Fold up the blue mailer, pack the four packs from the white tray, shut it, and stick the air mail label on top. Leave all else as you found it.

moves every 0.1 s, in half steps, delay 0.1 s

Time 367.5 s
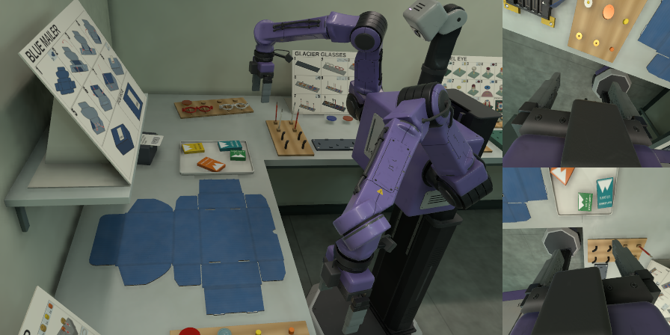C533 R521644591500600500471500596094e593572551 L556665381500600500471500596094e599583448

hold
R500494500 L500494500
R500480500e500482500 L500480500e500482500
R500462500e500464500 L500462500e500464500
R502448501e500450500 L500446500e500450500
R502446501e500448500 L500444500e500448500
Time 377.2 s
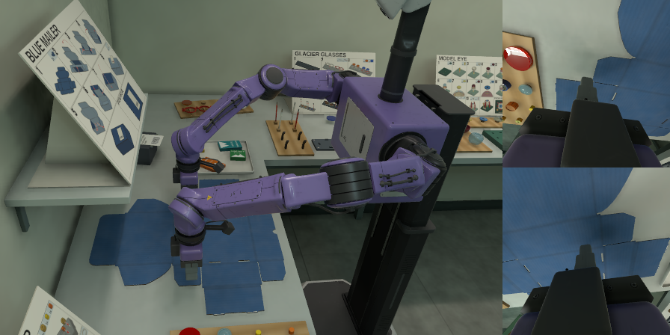C533 R469696495501600501486499599000e525616553 L479696424501600500486500599000e555608410

L497508500
R500502500
hold
hold
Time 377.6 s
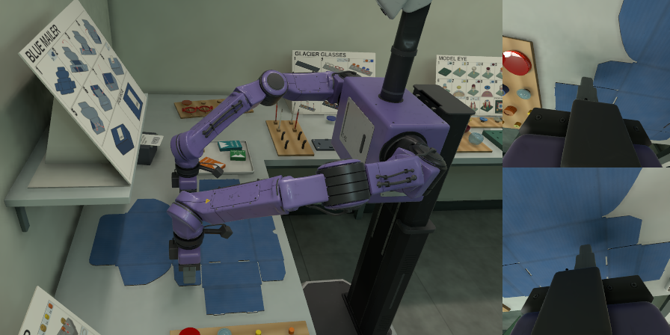C533 R469698493500600500486500599000e526619550 L478698424500600500487500599000e554610411

R500524500499502502500 L500526503
R502546504 L501550506
R503554502 L502558507500502500500
R500544500 L500546507
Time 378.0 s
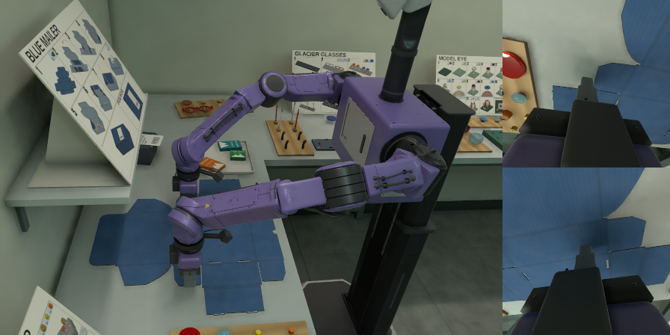C533 R469703494500600500487500599000e525621550 L478703424500600500486500599000e553612411

R500530500 L501530506
R500516500 L500516503
R502510501 L500508503
R500508500 L500506503
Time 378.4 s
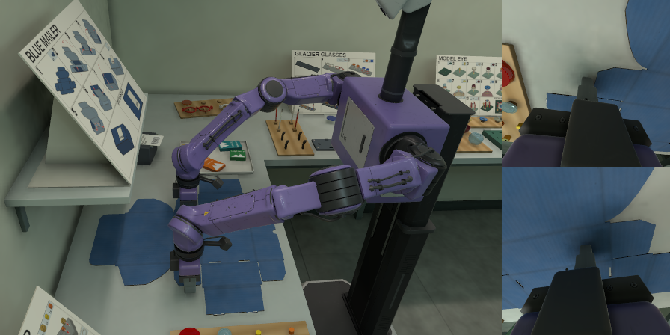C533 R469708494500600500487500599000e526624549 L478709425500600500487500599000e552615413

R500508500 L499504504e504508495
R500510500 Le500508497
L499504502
hold
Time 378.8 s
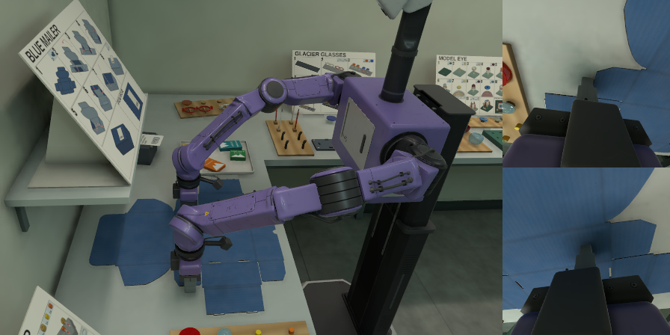C533 R469708494499600500487500599000e526625549 L478709425500600500487500599000e552616412

hold
L499504504
L498502509
L497502510
L496502512500500503500
L497496508501500516500
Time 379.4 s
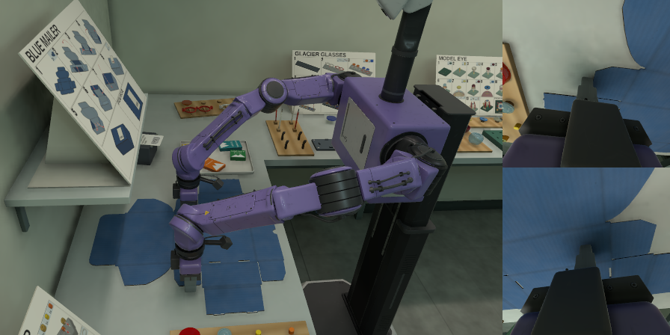C533 R469708494499600500487500599000e526625549 L478709426500600500487500599000e551616413

L498490506502498530500
R500510500 L497482508513498535500
L498478509527498534500
L499478512539498522500
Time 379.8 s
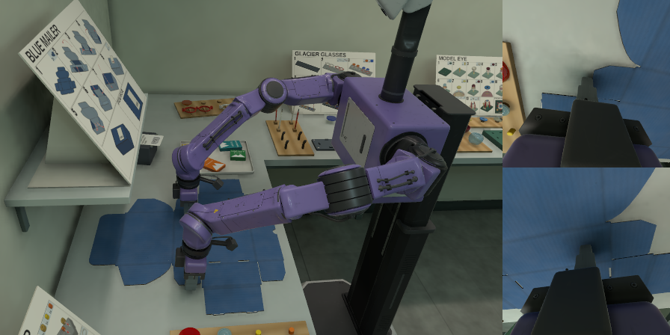C533 R469708494500600500487500599000e526625549 L478708427486599501487497599000e556612408

L499478512545500514500
L496478515547500508500
L494478518548500504500
L493476525544504496500
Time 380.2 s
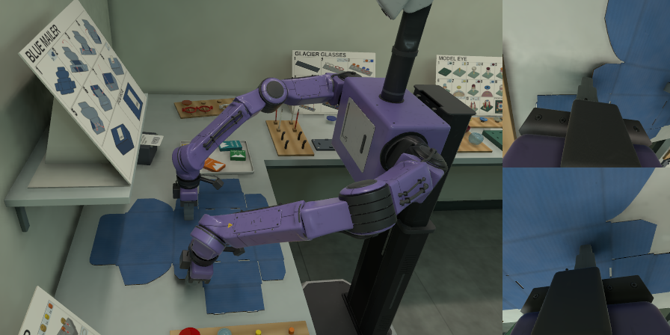C533 R469708494500600500487500599000e526625549 L478704428475594524488472595000e565615398

L492476534538508486500
L490478545527514478500
L490480553516516472500
L492484560504512478500e454504543
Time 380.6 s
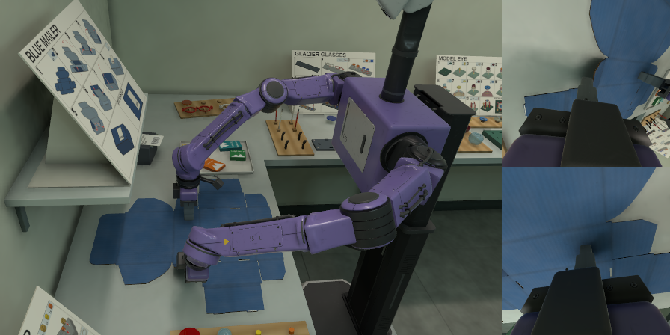C533 R469708494499600500487500599000e526625549 L477699433482587546489452587000e564620398

L491492564493506487500e464494538
L490506568479502494500
L489522570471502495500
L490540565461502495500
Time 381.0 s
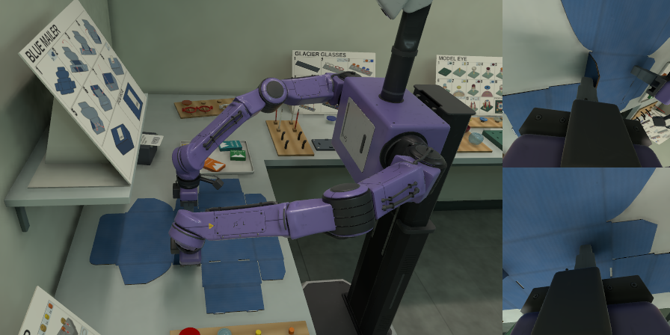C533 R469708494499600500487500599000e526625549 L476697444494589545488455588000e557620405

L491548558456500494500
L493546542455500493500
R500508500 L494538528456500494500
R499496512 L495526514467500497500
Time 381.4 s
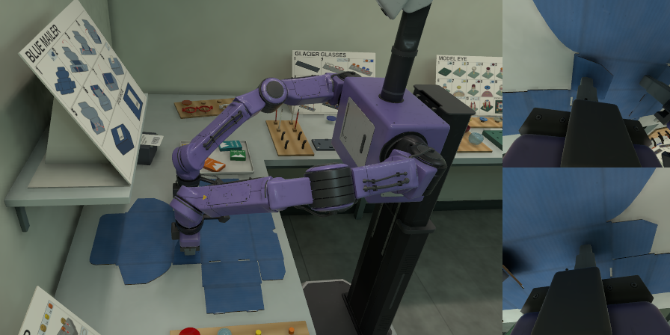C533 R469708494500600500487500599000e526625549 L475705454497598522487478597000e548616418

R496482528 L496516505478500499500
R491480561 L500510500488500499500
R487484586 L500510500
R484494606e483464591
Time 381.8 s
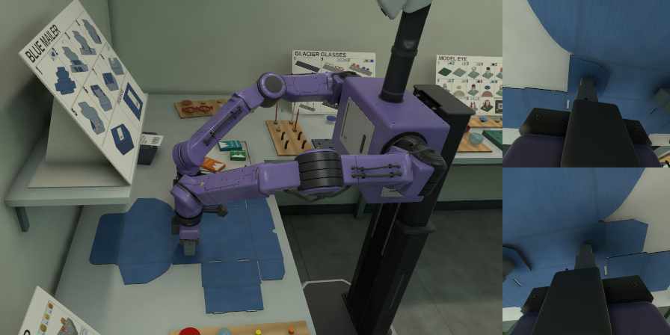C533 R468706498499600500487500599000e524621553 L474707456499600506487494599000e545614426

R482498615e489468593
R484500616e492478592
R484502609 Le500508497
R489514580
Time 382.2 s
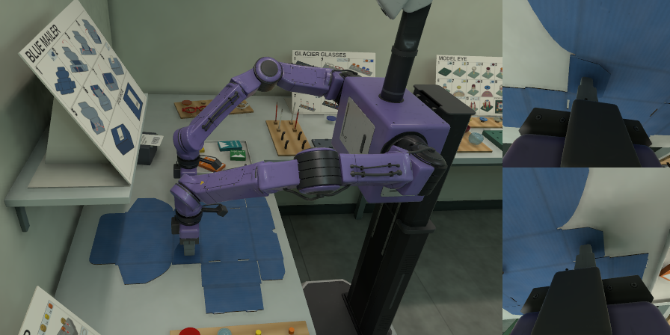C533 R466705518499600500487500599000e522615569 L474707456499600505487495599000e544614427

R493526545
R498526506
R502518481
R502508474
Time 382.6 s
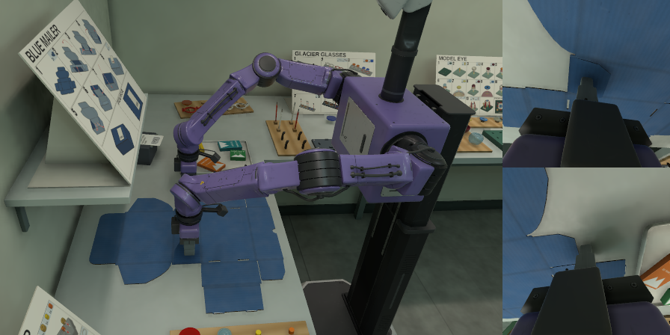C533 R465708528499600500487500599000e522615576 L474707456499600505487495599000e544615427

R502502481499502502500
R500496487495500514500
R500490487489500527500
R500482487477500530500
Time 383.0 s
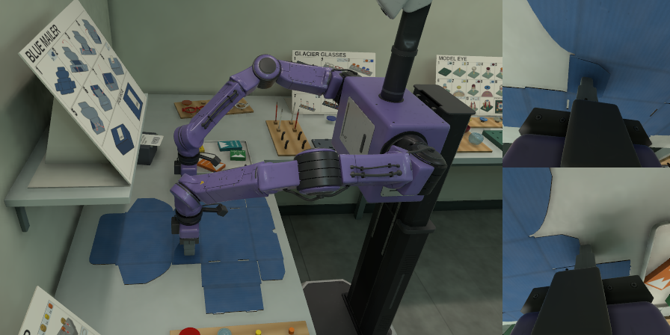C533 R465709526497600500488500599000e522615575 L474707456499600505487495599000e544614427

R502478484465502526500
R502478484456502511500
R502478484452502501500e512518590
R502478481451500495500e512538590
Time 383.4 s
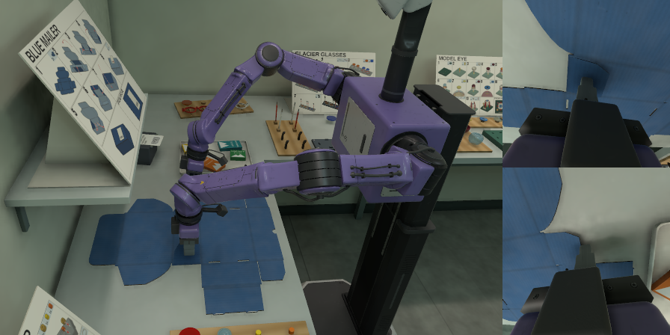C533 R465706525482597484487514598000e524608584 L474707456499600505488495599000e544615427

R503478477450500492500
R503476470458496486500
R503476460464492478500
R505478448479486471500 L500512503
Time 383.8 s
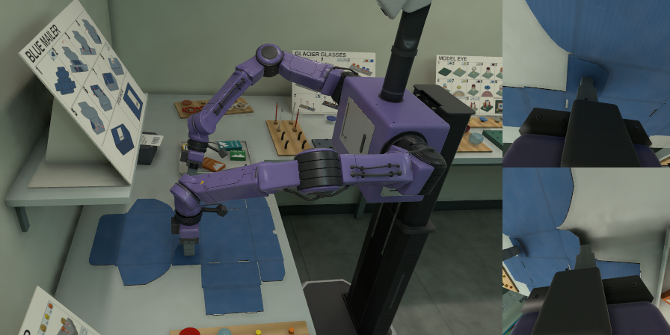C533 R465702523486590458489540591000e526614598 L474707456499600505487495599000e544615427

R504482445492484468500
R506484439501488478500
R509490436509494489500
R510506432518498499500
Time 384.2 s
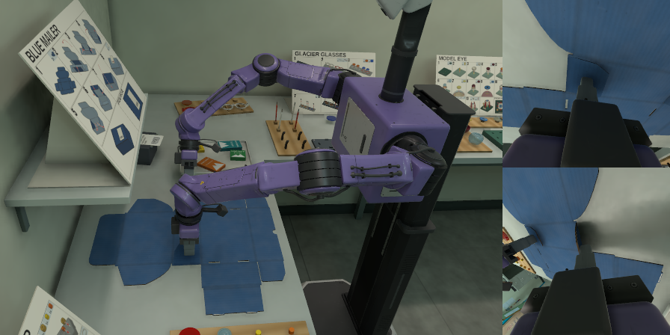C533 R466698514505587451489549586000e523621592 L474707456499600505487495599000e545614427

R508524430530500503500
R506540434539500505500e495502388
R504548442544500506500e503510378
R503548457545500507500e508518378
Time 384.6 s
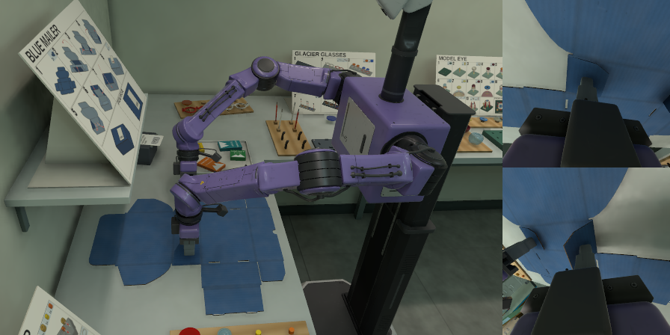C533 R468700502505593465488536593000e521619576 L474707456499600505487495599000e544615427

R502538471544500509500e514518390 L501506498503500500500
R499526484534500506500 L503482482512500501500
R498510496520500503500 L506452459520500503500
R499502502500500500510 L499502502498500499500
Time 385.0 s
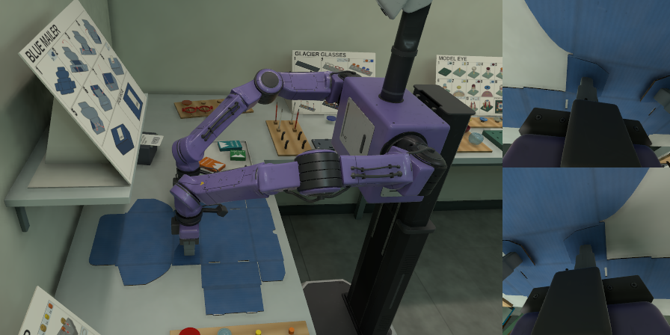C533 R469707496502599488487512598000e523622558 L474707455499600507487493599000e545614425

R503502500500500500505 L497522520491500498500
L498532529
R496502505500500500500
hold
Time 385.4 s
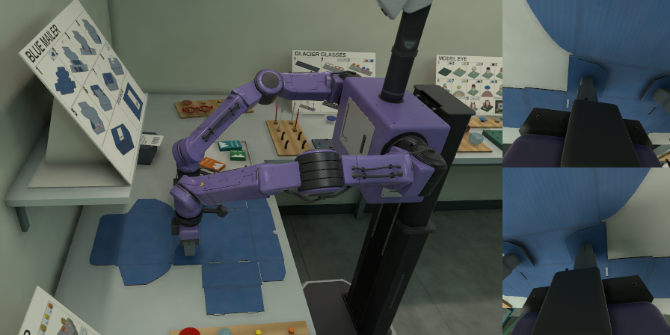C533 R469707496502599488487512598000e523622558 L474707456499600507487493599000e545614426

L501500498
R499492504 L500492493504500501500
R497468523496500499500 L504468478513500503500
R493446548493500500500 L508448453519500502500e534484436
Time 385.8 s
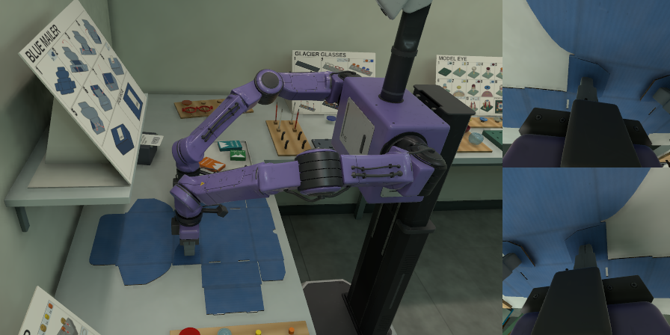C533 R469707496502599488487512598000e523622558 L474706455499600507487493599000e545614426

R491438574497500500500 L512440426512500501500e540482432
R508450582502500501500 L527450412503500500500
R552472567507500500500 L558472421494500498500
R597494542510500500500e516430555 L590494438490500497500
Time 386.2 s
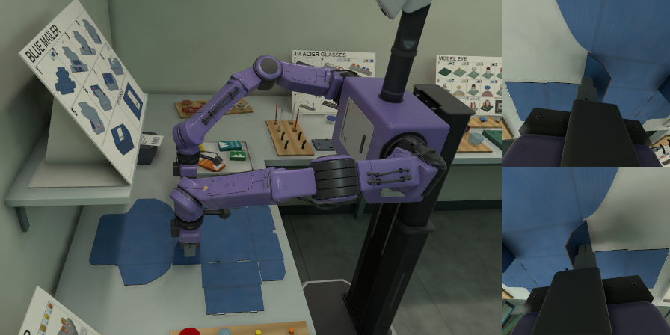C533 R468698506501599486487514598000e522613570 L476697445498599514487485598000e551610415

R626508513513500500500e520436530 L613506455488500499500
R635516495513500500500 L623512468491500498500
R633524478510500500500 L624514477491500498500e573472445
R630528469508500499500 L623518484492500497500
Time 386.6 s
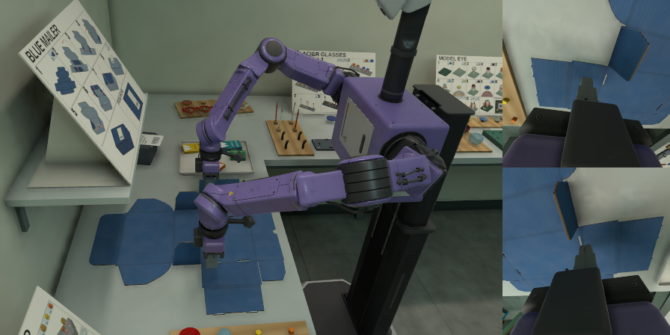C533 R486698511500600492487508599000e525601576 L493697435498600509487491599000e563603404

R629530463508500499500e517466448 L624518487492500497500
R629530463508500499500e518472438 L625518488492500497500
R629530463507500500500e521476430 L628518487492500497500
R613528468507498500500e521482433 L617518489492500497500
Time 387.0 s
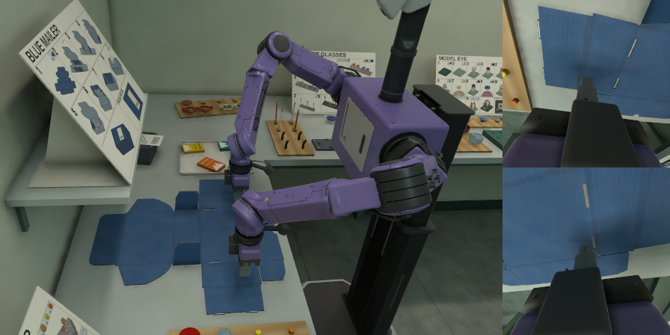C533 R509703505500600498487502599000e529594568 L515700432499600504487496599000e576599395

R571526479 L590522494
R530520490 L557520498
R506512499 L527514501
L509506502498500499500
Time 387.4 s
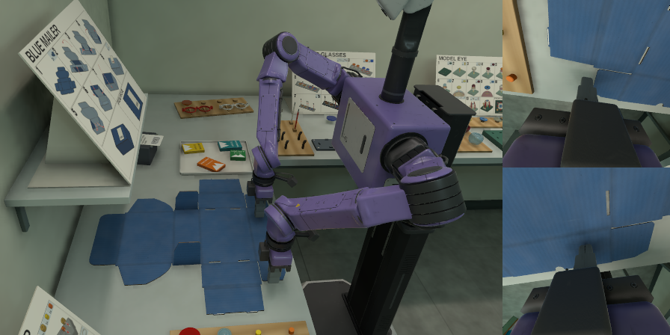C533 R524707500499600501487499599000e531592558 L532703431499600501487499599000e587599390

hold
L503500500
hold
hold
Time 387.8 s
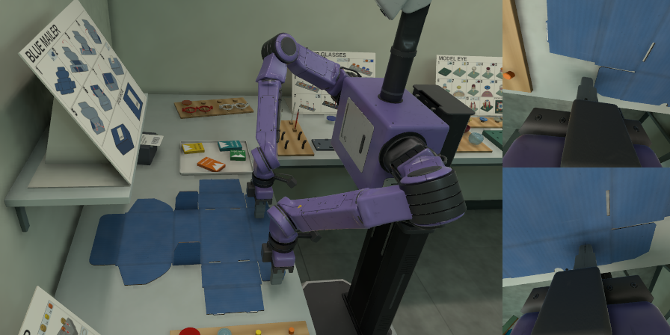C533 R524708501500600501487499599000e531593558 L533704431500600501487499599000e587599390

R499504502 L499518504498500499500
R499508502498502499500 L500532507
R500510503 L499534514
R500510503497502500500 L497522518
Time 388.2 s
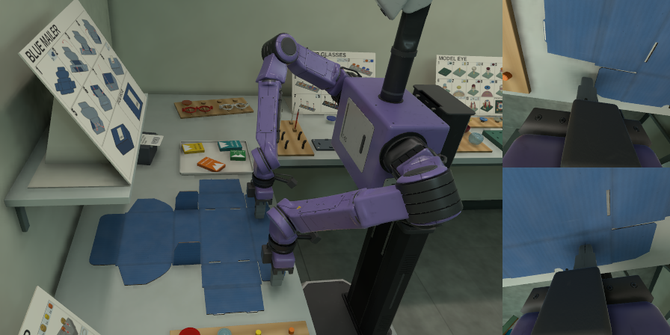C533 R524708501500600501487499599000e531593558 L533707432500600500487500599000e584599391

R500512503 L497510518
L496502515501500498500
L497496510504500485500
L498490506509500472500e480510507
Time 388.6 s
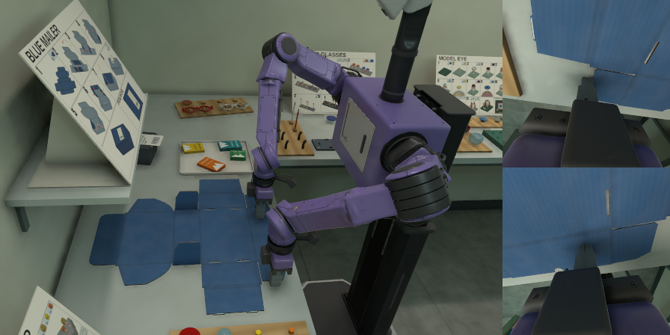C533 R524708501499600499487501599000e531593559 L533709434500600500487500599000e580599393

L497482508522502469500
L497478510534502476500
L497478510544502489500
L497478510547500498500
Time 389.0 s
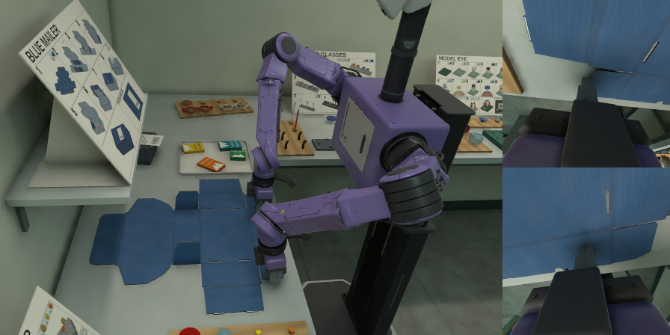C533 R524708501500600500488500599000e531593559 L533707435516598509487493599000e579602392

L497478513549500502500
L497476518548500507500
L495476526542496514500
L494474538535492524500
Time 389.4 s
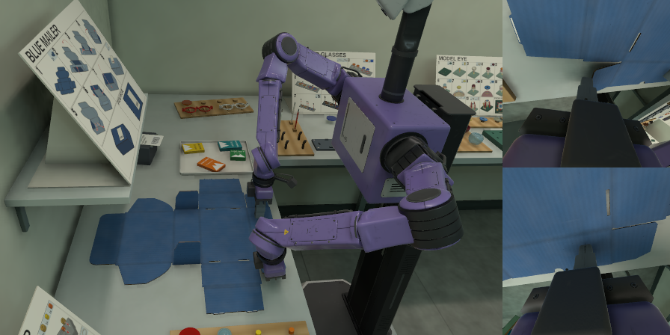C533 R524708501500600500488500599000e531593559 L533703436517592536488466593000e588609386

L492476550520486530500e571544476
L491480554508484532500
L491482558499488522500
L490488563491494511500
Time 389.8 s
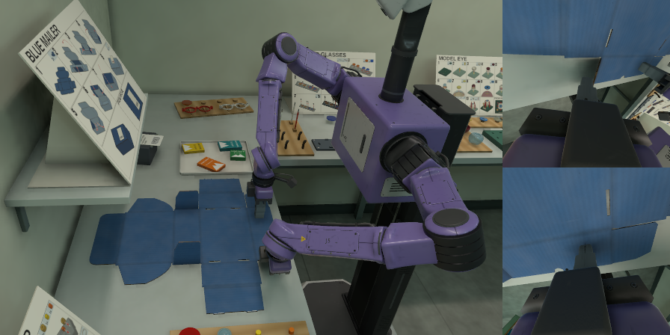C533 R524708501500600500488500599000e531593559 L532699443500587549489451587000e600617382

L489504567480498500500
L489522570470500497500
L490538565464500495500
L492546557459500494500e364426595
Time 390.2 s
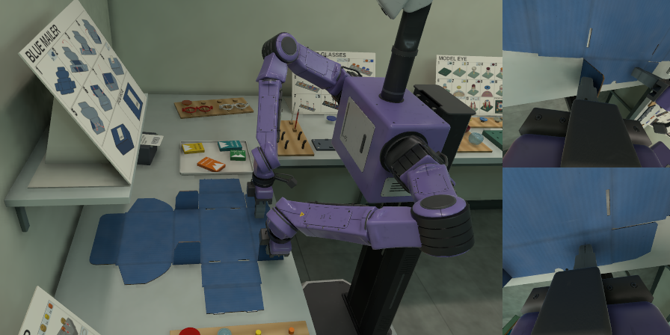C533 R524708501500600500488500599000e531593559 L530699454495592540488460591000e589608386

L496540542458500496500e381440603
L496530528461500495500
L496518515470500497500
R500508503 L497512508478500499500
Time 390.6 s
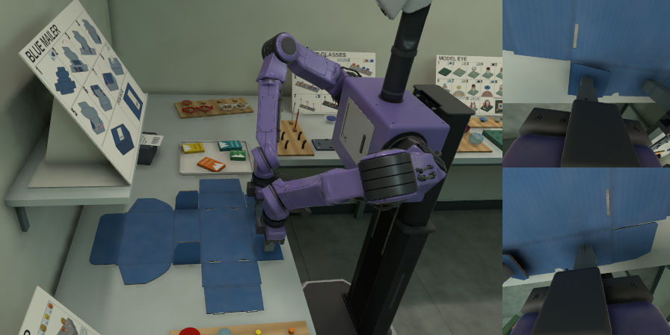C533 R524708501500600500488500599000e531593559 L529706463498599516487484598000e568597403

R497496513 L498510503488500499500
R497484530 L500508500493500500500
R491480561 L500508500
R487484589e502474572 L498512499
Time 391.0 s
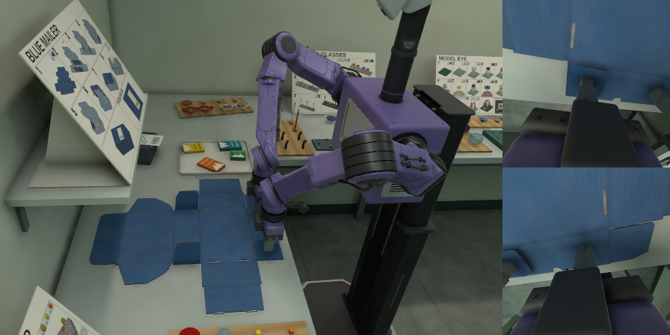C533 R524708503500600500488500599000e531592561 L529707464499600506487494599000e562593410

R484494606e501480587
R484498613e505484592
R484500613e511486591
R484504609e514490584
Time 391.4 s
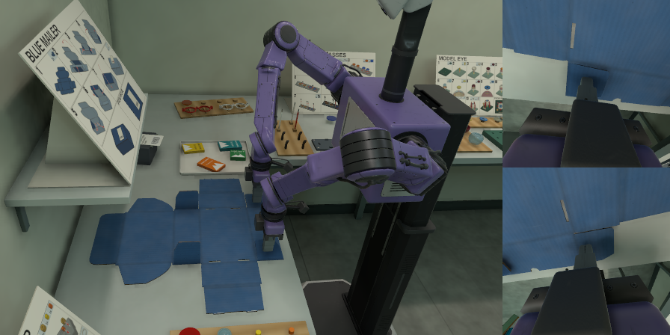C533 R521705520500600499487501599000e532587575 L529707464499600505487495599000e562593411

R488516581e507502556
R492526547e499510522
R498526506e492514491
R500518480
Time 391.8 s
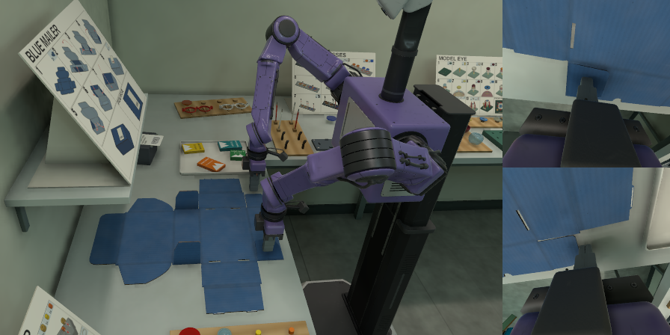C533 R519707535500600499487501599000e533587586 L529707464499600505487495599000e562593411

R502508474
R500504480500500497500
R500498487499500484500
R499490489498500470500
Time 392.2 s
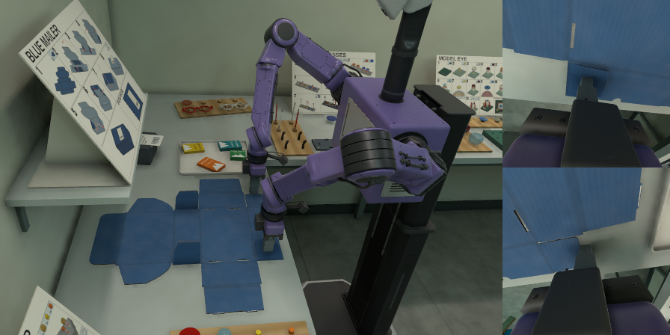C533 R520709533500600500487500599000e532588583 L529707464499600505487495599000e562593411

R500484487485498463500
R498480486473498466500
R498480486460498477500 L499512502
R498478486454500485500e517554609
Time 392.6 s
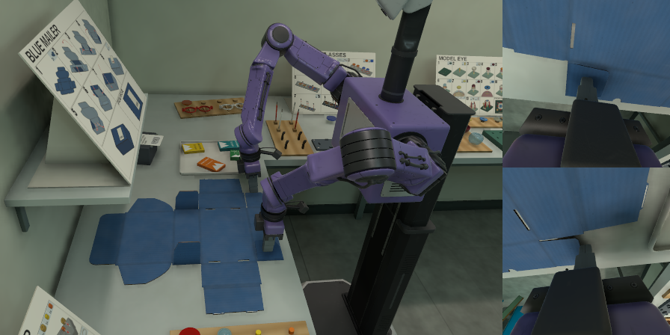C533 R520707532518598495487507599000e530595592 L529707463499600504486496599000e562593411

R501476483452500491500e526558608
R501476478451500495500
R503476470455504503500
R503476460460508512500
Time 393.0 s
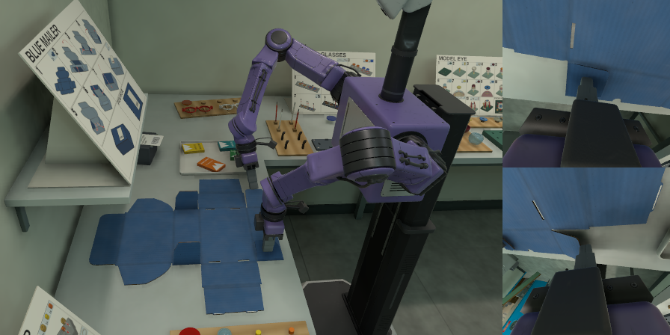C533 R520703531525592470488534593000e534604610 L529707463499600504486496599000e562593411

R505478448472514524500
R504480445484516528500
R507482442496512522500
R508488438504506511500
